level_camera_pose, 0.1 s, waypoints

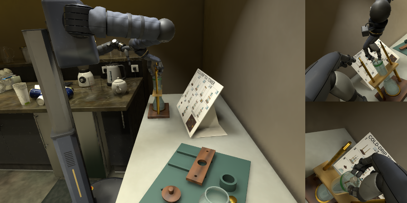R 1 265 1131, 6 100 -2, 96 -6 28, 27, tips 15 26 124, 24 68 125, 6 68 125, -10 40 65, -21 40 59. L -139 192 1297, 39 83 -40, -74 54 39, 96, tips 15 12 123, 21 -106 124, 4 -106 125, -13 -107 122, -28 -104 102. Camera 1383, -3 37 93, 100 7 0
R500566533506600498596494528027t500500500i500500500m500500500r500500500l500500500 L465548574539583460426554539096t500500500i500500500m500500500r500500500l500500500

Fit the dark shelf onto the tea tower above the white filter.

R501555520507600498596494528068t500479500i500519500m500521500r500500501l500499501
